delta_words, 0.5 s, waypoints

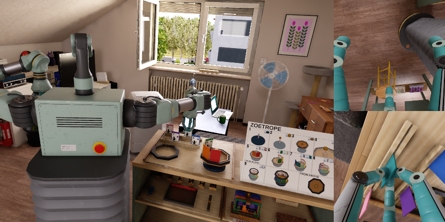R 177 626 1385, 0 100 0, -28 0 -96, 0, tips 0 -9 147, 6 5 145, -6 5 146. L -593 426 1112, 0 100 0, 100 0 10, 142, tips 0 82 147, 71 -41 147, -71 -41 147. Base. Camera 1588, 2 34 94, 100 -6 0

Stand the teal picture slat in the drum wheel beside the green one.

R right 8 up 80 near 11 tipleft 1t500514493i487491491m514490490 L right 0 B500500500
